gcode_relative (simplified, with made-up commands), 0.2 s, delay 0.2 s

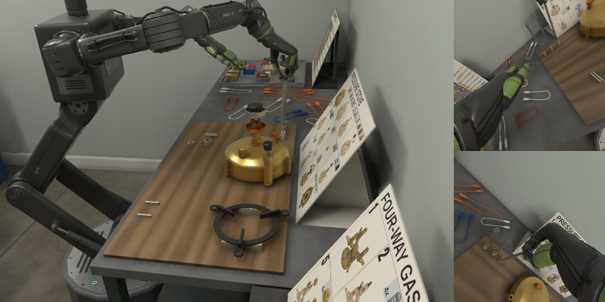R 660 -107 236, 0 0 -100, 100 -3 0, 0, tips 15 39 124, 24 51 125, 6 55 125, -10 41 57, -22 41 52. L 440 141 185, -4 1 -100, -98 20 4, 30, tips 55 -104 74, 27 -144 97, 5 -153 102, -18 -145 97, -40 -123 85. Base. Camera 492 -1297 601, -2 89 -46, 100 -1 -5

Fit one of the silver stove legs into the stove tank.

T1 G91 G1 X-2.7 Y-26.9 Z33.4 A-0.2 B-0.1 C0.0 S0.0
T2 G91 G1 X0.1 Y0.5 Z-0.1 A0.0 B0.0 C0.0 S29.6
